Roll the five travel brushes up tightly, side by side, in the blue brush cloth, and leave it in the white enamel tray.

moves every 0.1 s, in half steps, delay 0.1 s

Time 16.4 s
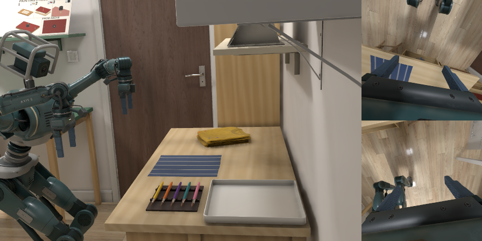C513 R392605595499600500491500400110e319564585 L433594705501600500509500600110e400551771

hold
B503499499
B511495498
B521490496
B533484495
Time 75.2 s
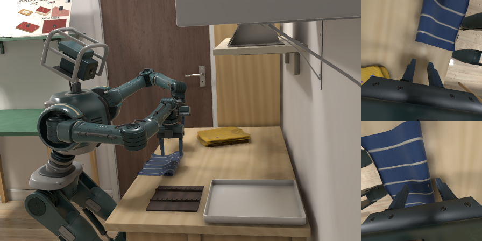C513 R482636660500600500598500483068e454594591 L490625706495597475402499518030e453567784

R500516500
R498530501500498500500
R497540500
R499542498500498500500
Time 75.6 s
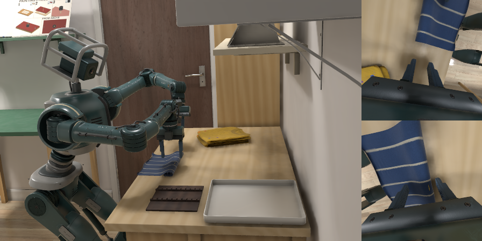C513 R482640660500600500599500483068e453597591 L490625706495597475402500518030e453567784

R500534500500498500500
R500524500
hold
R500502500
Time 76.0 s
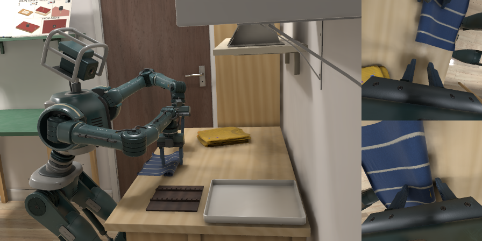C513 R482647660500600500599500484068e453599591 L490625706495597475402500518030e453567784

hold
R500500500500498500484
hold
R500500500500500500500
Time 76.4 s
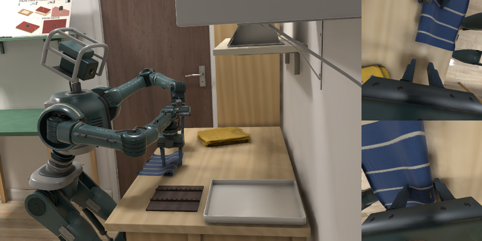C513 R482647660500600500599500485054e453599591 L490625706495597475402500518030e453567784

hold
R500500500500500500490
R500500500500500500490
R500500500500500500496
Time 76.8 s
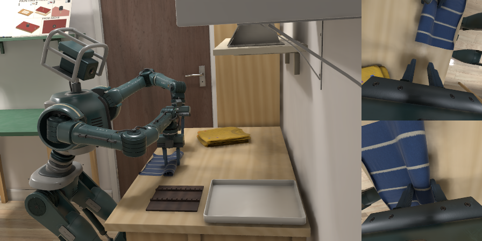C513 R482647660500600500599500485042e453599591 L490625706495597475402500518030e453567784

hold
hold
hold
R500500500500500500490
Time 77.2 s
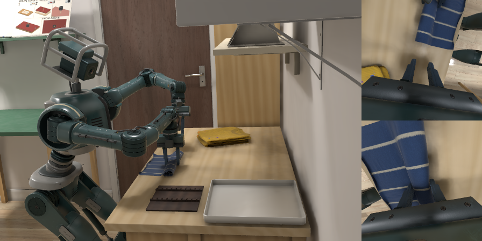C513 R482647660500600500599500485040e453599591 L490625706495597475402500518030e453567784

hold
hold
R500500500
R500500500500500500490
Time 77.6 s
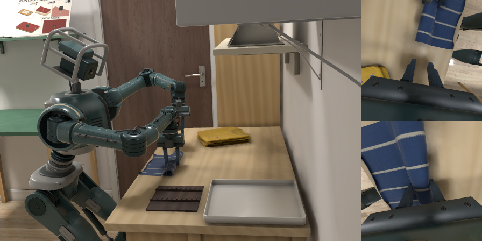C513 R482646660500600500599500485038e453599591 L490625706495597475402500518030e453567784

hold
R500498500
hold
R500498500
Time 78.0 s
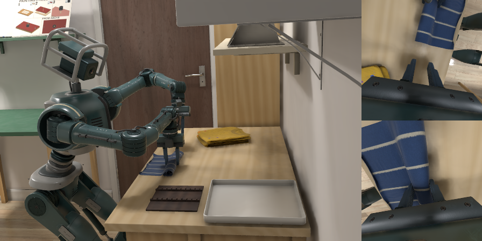C513 R482646660500600500599500485037e453599591 L490625706495597475402500518030e453567784

R500496500
R500496500
R500500500500500500490
hold
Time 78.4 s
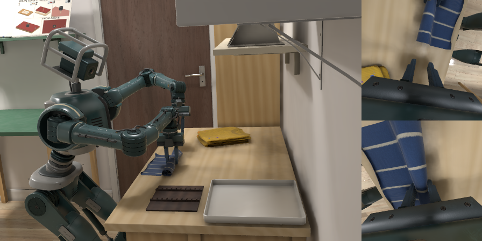C513 R482645660500600500599500485028e453599591 L490625706495597475402499518030e453567784

hold
R500502500500500500496
hold
hold
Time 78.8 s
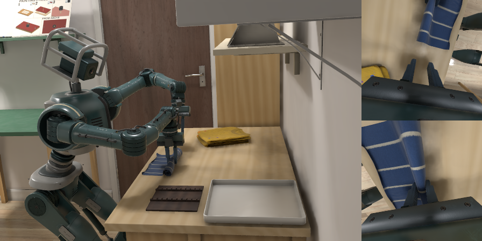C513 R482645660500600500599500485020e453599591 L490625706495597475402500518030e453567784

hold
R499496498498500501496
R499488498
R500476500500500500500
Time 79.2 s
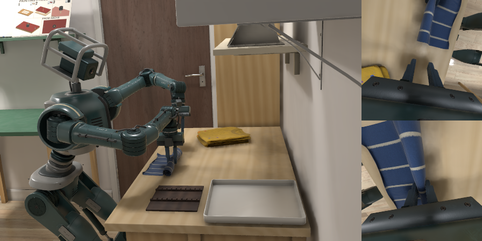C513 R482644660500600500599500485019e453598591 L490625706495597475402499518030e453567784

R501466502
R507454500
R518444497
R535436493500502500500e506458511 Le500500500
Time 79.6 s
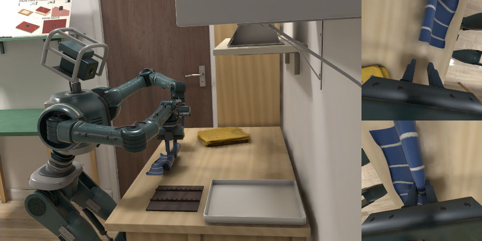C513 R483637660500600500599500485019e454595591 L490625706495597475402499518030e453567784

R551434491e508450517 Le500500500
R569436488e507434525
R582438485e505442529
R588442483e508452544
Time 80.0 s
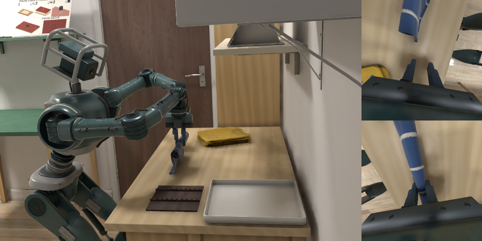C513 R497622657499600500599500484019e455582597 L490625706495597475402499518030e453567784

R586452484500502497500
R577468486
R569478488
R547500492
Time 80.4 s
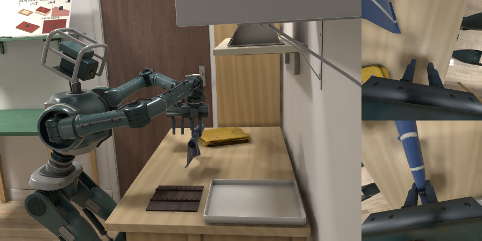C513 R512614655500600500599500483019e456577605 L490625706495597475402499518030e453567784

R520522497500502500500
R491540502
R466550505
R449562509
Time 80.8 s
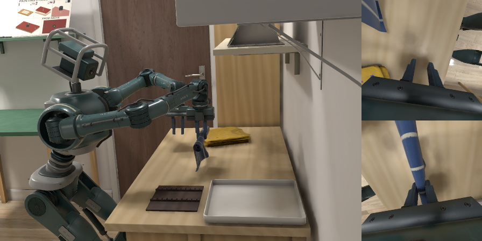C513 R513621654500600500598500482019e457580606 L490625706495597475402500518030e453567784

R437570510500500500500e494538449
R431576512e491538452
R430574513
R430566513
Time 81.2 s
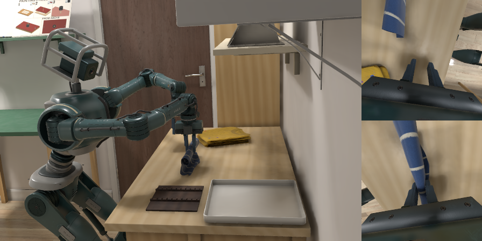C513 R501634657501600500598499482019e456586598 L490625706495597475402500518030e453567784

R428554512
R431538512
R438522512
R447512510
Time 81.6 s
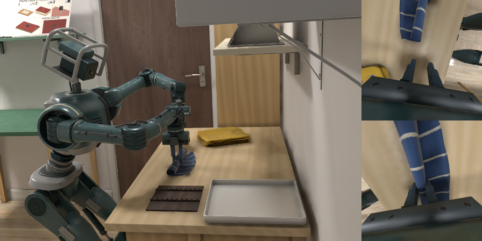C513 R485645659501600500598499482019e454594591 L490625706495597475402499518030e453567784

R460508508498500501513
R480508503
R500508500501500502517
R510502497
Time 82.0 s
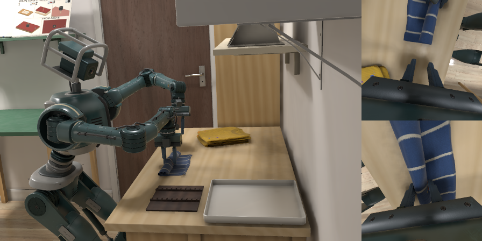C513 R480646660500600500598500482041e453596590 L490625706495597475402499518030e453567784

R512496499
R507480500
R506464498 L503500498
R511454492504500499500e498474491 L520504487
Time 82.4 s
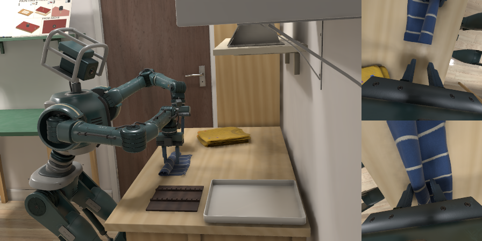C513 R482642660500600500598500482042e453594590 L490625706495597475402500518030e453567784

R518454481510500497496e492474476 L539508472
R532460460515500496500e482486456 L558514458
R545470443515500496496 L567516446
R555482430513500497500 L565520437
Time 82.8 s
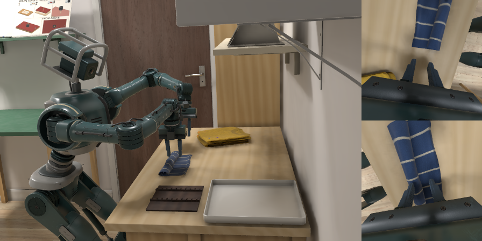C513 R487635654502600508598500482035e451591585 L499627700495597475402499518030e459566777

R557492426513500497496 L561524431
R554500429514500499500 L549526425
R550508437515500496500 L533524425
R538514454515500496500 L515520438
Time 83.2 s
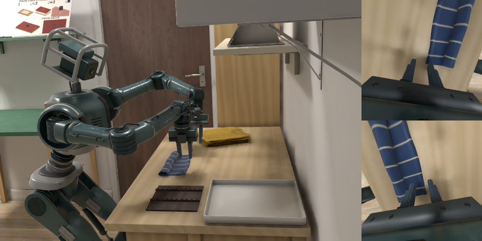C513 R499634638503598520598500482031e445593575 L511633683494597475402499518030e471569758

R527516467512500496500 L505516451e514500459
R515512483 L499510473
R505504496502500499500 L500502490
R498500501 L500500500499500498500
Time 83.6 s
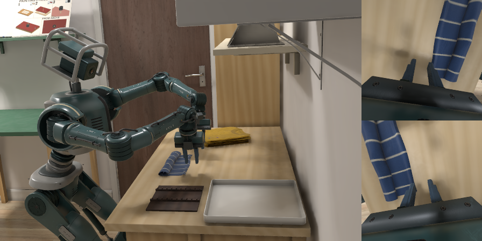C513 R503636634505597525598500482031e444595572 L511635677495597475402499518030e473569752

hold
hold
R488508504 L486506505
R477520510 L470516510
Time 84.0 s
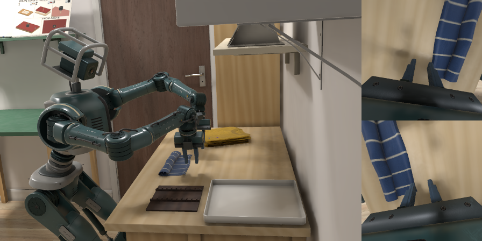C513 R502637634505597525598500482031e443596572 L511635677495597474402500518030e473569753

R468530511 L460528513
R470536510 L460536513
R478538507 L470538510
R486534505501500502500 L481534505
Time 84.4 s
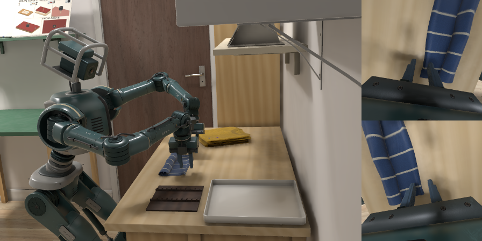C513 R496644636505597525598500482031e441600569 L503642679495597474402500518030e471571758

R494522502 L491524502
R498514501 L497516502
R500506500 L498508501
hold
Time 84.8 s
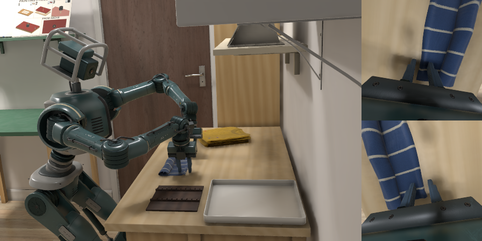C513 R496646636505597526598500482031e440601569 L502645680495596474402500518030e472572758

R500506500500500500487 L500504500501500502488
hold
hold
hold
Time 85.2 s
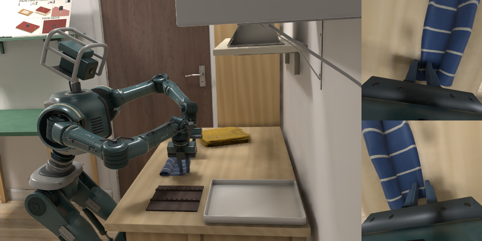C513 R495646637505596526598500482018e440601569 L502645680495597474402499518018e472572758

R502506499500500500482 L503504500500500500482
hold
hold
hold
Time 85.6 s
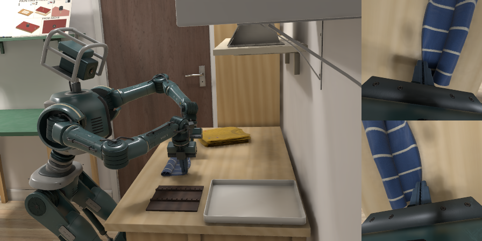C513 R495646636505596526598500482002e440601569 L502645680495596474402499518002e472572758

hold
hold
hold
hold
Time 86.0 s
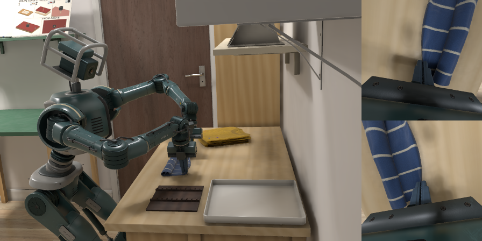C513 R495646636505596526598500482002e440601569 L502645680495596474402500518002e472572758

hold
R494494499 L494494502
R488482501e497486492 L488480501
R482462503e500474493 L483462501
R474448502 L478450501e486466511
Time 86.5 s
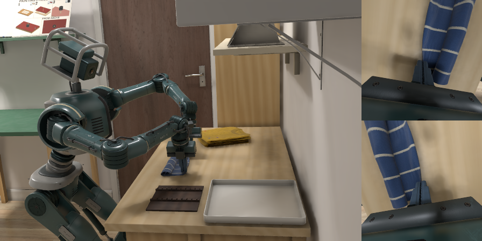C513 R494644637505596526598500482002e440599568 L500643680495597474402500518002e470570759

R458440504 L465440504e481462517
R442438509 L450436508
R424442513 L430442511
R413454514 L421452512500500500500
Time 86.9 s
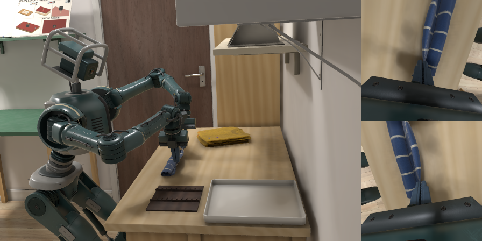C513 R486633638505596526598500482002e438595565 L494632681495597474402500518002e467564762

R405474514 L411472512
R404496516 L408494515e475482529
R407518516 L408518515
R417538513 L420536513
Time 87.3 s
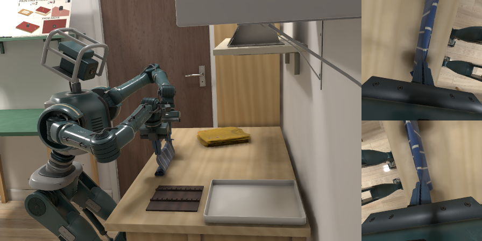C513 R467627641505597526598499482002e433593560 L476626683496597474402500518002e461560769

R437554510 L439552509
R459558506 L459558506
R480554503 L478556501
R492548499 L492548499e513512487
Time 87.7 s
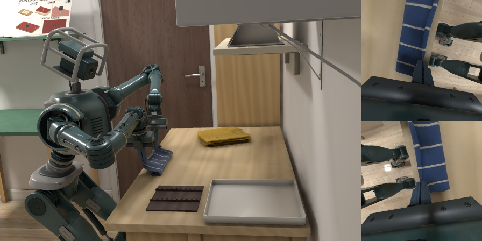C513 R453638643505597526598500482002e429599557 L462637686496597474402500518002e462562771

R500536497 L502534499
R504522499500500500528 L504522499500500500528
R501510502 L500512500
R496502501 L494502502
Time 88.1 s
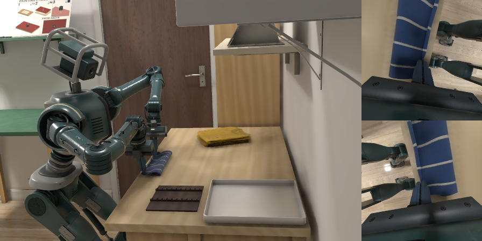C513 R453645643505596526598500482009e428602557 L462643685495597474402500518007e463564769

R491488502 L491488502
R491474502497500500540 L494474505
R500464507493500500538 L499464521
R512460516490500503500 L506456541
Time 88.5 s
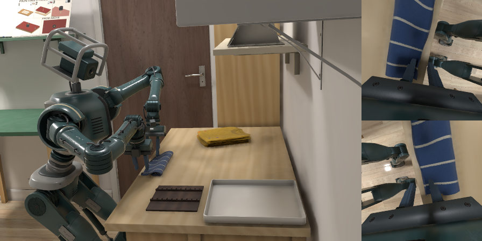C513 R451642643505597525598500482039e429600557 L460641686495597474402500518030e462563771

R531462531487500503500 L513450560
R546468543485500504500e567464565 L519448574
R554480554485500504500 L521450580
R555488556486500501500 L523456580
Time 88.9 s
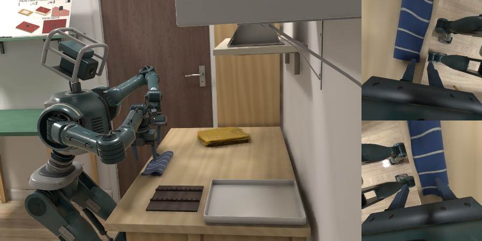C513 R457635648503599517598500482068e440594567 L463631697495597474402500518030e451564784

R553498553486500501500 L523462580e436528554
R546506543487500503500 L523468576e444526542
R534514532487500503500 L521474564
R523518520487500503500 L515482549
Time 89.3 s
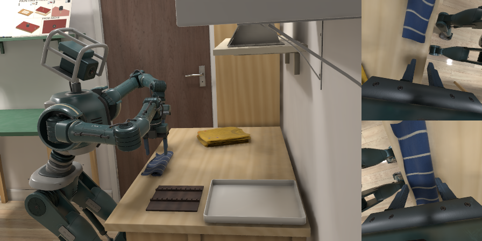C513 R469634660500600505598500482068e452590586 L468622715495596474402500518030e436572797

R512514509 L508492527
R504504502497500500500
L503500500
R500500500
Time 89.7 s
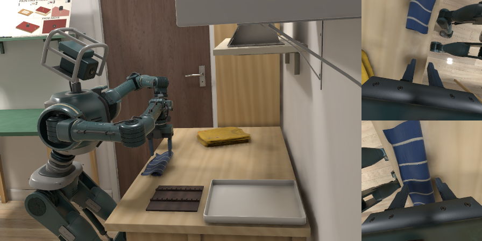C513 R471636662500600500598500482068e453590589 L469620720495597474402500518030e434574799

R500504500 L500500500
R500516500
R502530499
R502540499
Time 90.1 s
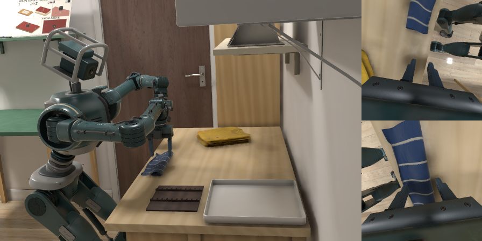C513 R471637662500600500598500482068e453591589 L469620720495597475402500518030e434573799

R502542499
R500534500
R500522500
R500510500
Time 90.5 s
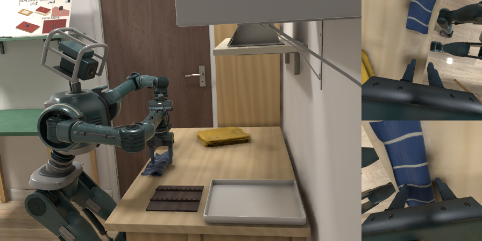C513 R471646662500600500598500482068e453595589 L469620720495597475402500518030e434573799

hold
hold
R500500500500498500484
hold
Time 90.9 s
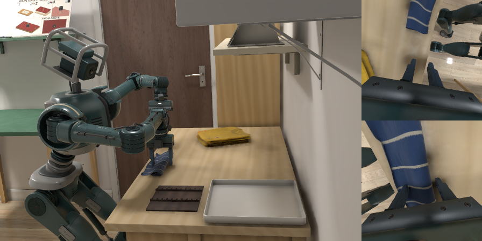C513 R471647662500600500598500482067e453596589 L469620720495597475402500518030e434573799

hold
hold
R500500500500500500490
R500500500500500500490
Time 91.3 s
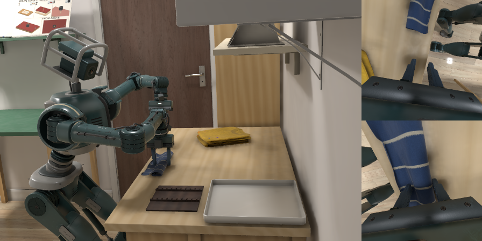C513 R471647662500600500599500483043e453596589 L469620720495597475402500518030e434573799

R500500500500500500496
hold
R500500500500500500490
R500498500
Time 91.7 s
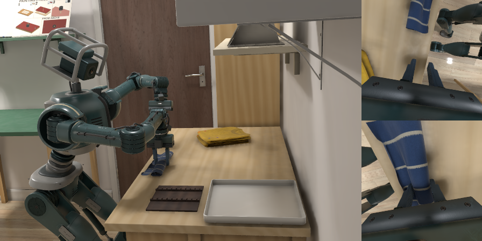C513 R471647662500600500599500483031e453596589 L469620720495597475402500518030e434573799

hold
hold
R500500500500500500490
R500500500500500500490
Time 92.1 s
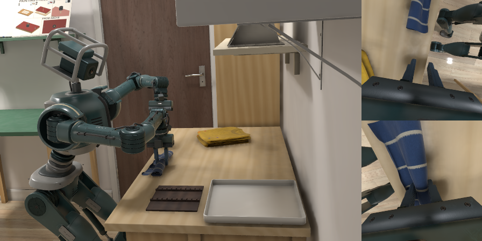C513 R471646662500600500599500483023e453596589 L469620720495597475402500518030e434573799

R500500500500500500492
hold
R501498502
hold
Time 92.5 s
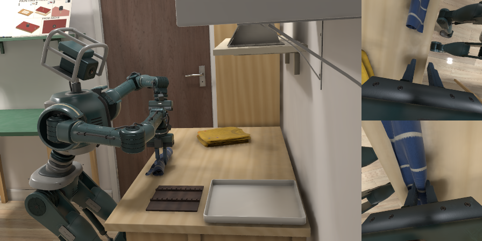C513 R471646662500600500599500483019e453595589 L469620720495597475402500518030e434573799

hold
R500496500
R500494500500500500507
hold
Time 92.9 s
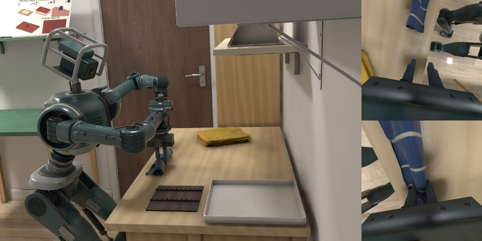C513 R471646662500600500599500483019e453595589 L469620720495597475402500518030e434573799

R500498500
hold
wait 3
R500492500500500500506
R500484500
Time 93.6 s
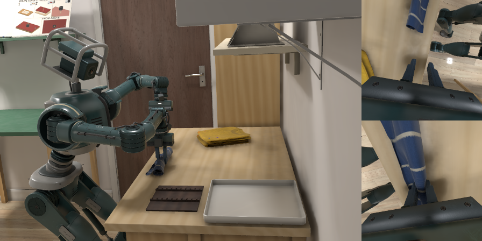C513 R471645662500600500599500483019e453595589 L469620720495597475402500518030e434573799

R500474500
R499466498
R501454492
R504444482
